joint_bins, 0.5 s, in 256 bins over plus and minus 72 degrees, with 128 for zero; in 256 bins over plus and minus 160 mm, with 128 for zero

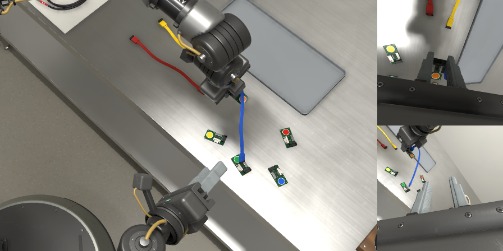R joints 73 44 -85 129 -13 -43 -156, 550 -56 1071, 68 67 -30, 51 -15 85, 34. L joints 89 14 -101 70 -83 -16 94, 643 207 896, 22 24 -95, 76 57 32, 24. Torso joints 745. Camera 452 -386 1980, 7 43 -90, 99 -15 0

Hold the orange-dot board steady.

127 128 128 128 129 128 127 79 128 128 125 122 132 137 124 44 129
